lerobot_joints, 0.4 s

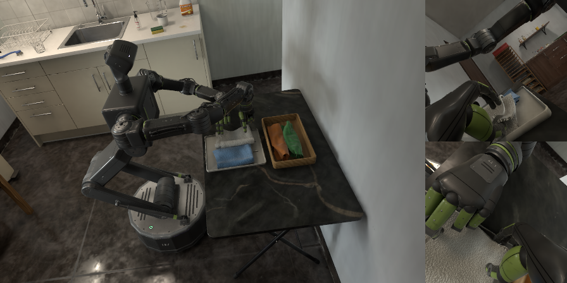R joints 93 1 -95 52 97 -86 -39, 545 -15 51, 0 -57 -82, 0 82 -57, 32, tips 15 24 124, 23 70 126, 6 70 125, -10 40 66, -22 39 60. L joints 43 38 -55 98 130 -45 -75, 422 -11 46, 0 -72 -69, 0 69 -72, 32, tips 15 -23 124, 23 -70 125, 7 -70 125, -10 -40 66, -22 -39 59. Torso joints 258. Base. Camera 525 -1177 1029, -10 74 -66, 99 0 -15
{"right_j1.pos": 92.6, "right_j2.pos": 1.0, "right_j3.pos": -95.3, "right_j4.pos": 51.9, "right_j5.pos": 96.7, "right_j6.pos": -85.6, "right_j7.pos": -39.2, "right_grip.pos": 33, "right_thumb_x.pos": 14.7, "right_thumb_y.pos": 23.5, "right_thumb_z.pos": 124.5, "right_index_x.pos": 23.5, "right_index_y.pos": 70.5, "right_index_z.pos": 125.7, "right_middle_x.pos": 6.1, "right_middle_y.pos": 70.1, "right_middle_z.pos": 125.5, "right_ring_x.pos": -10.2, "right_ring_y.pos": 39.9, "right_ring_z.pos": 65.8, "right_little_x.pos": -21.6, "right_little_y.pos": 38.6, "right_little_z.pos": 59.8, "left_j1.pos": 42.7, "left_j2.pos": 38.4, "left_j3.pos": -55.0, "left_j4.pos": 98.5, "left_j5.pos": 129.8, "left_j6.pos": -44.9, "left_j7.pos": -74.8, "left_grip.pos": 33, "left_thumb_x.pos": 15.0, "left_thumb_y.pos": -23.3, "left_thumb_z.pos": 124.2, "left_index_x.pos": 23.5, "left_index_y.pos": -70.3, "left_index_z.pos": 125.4, "left_middle_x.pos": 6.7, "left_middle_y.pos": -70.1, "left_middle_z.pos": 125.0, "left_ring_x.pos": -9.9, "left_ring_y.pos": -40.2, "left_ring_z.pos": 66.0, "left_little_x.pos": -21.7, "left_little_y.pos": -39.1, "left_little_z.pos": 59.1, "t1.pos": 257.5, "forward.pos": 0.0, "left.pos": 0.0, "turn_left.pos": 0.0}

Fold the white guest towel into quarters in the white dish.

{"right_j1.pos": 92.8, "right_j2.pos": -1.8, "right_j3.pos": -94.8, "right_j4.pos": 48.6, "right_j5.pos": 96.8, "right_j6.pos": -86.4, "right_j7.pos": -39.6, "right_grip.pos": 36, "right_thumb_x.pos": 14.7, "right_thumb_y.pos": 21.5, "right_thumb_z.pos": 124.5, "right_index_x.pos": 23.5, "right_index_y.pos": 71.5, "right_index_z.pos": 125.7, "right_middle_x.pos": 6.1, "right_middle_y.pos": 72.2, "right_middle_z.pos": 125.5, "right_ring_x.pos": -10.3, "right_ring_y.pos": 39.9, "right_ring_z.pos": 65.8, "right_little_x.pos": -21.0, "right_little_y.pos": 38.7, "right_little_z.pos": 59.1, "left_j1.pos": 43.3, "left_j2.pos": 40.9, "left_j3.pos": -55.1, "left_j4.pos": 99.2, "left_j5.pos": 132.5, "left_j6.pos": -45.6, "left_j7.pos": -75.9, "left_grip.pos": 37, "left_thumb_x.pos": 15.0, "left_thumb_y.pos": -21.3, "left_thumb_z.pos": 124.2, "left_index_x.pos": 23.5, "left_index_y.pos": -72.3, "left_index_z.pos": 125.4, "left_middle_x.pos": 6.7, "left_middle_y.pos": -72.1, "left_middle_z.pos": 125.0, "left_ring_x.pos": -9.9, "left_ring_y.pos": -40.7, "left_ring_z.pos": 65.3, "left_little_x.pos": -21.2, "left_little_y.pos": -39.3, "left_little_z.pos": 58.5, "t1.pos": 254.7, "forward.pos": 0.0, "left.pos": -0.2, "turn_left.pos": 0.0}
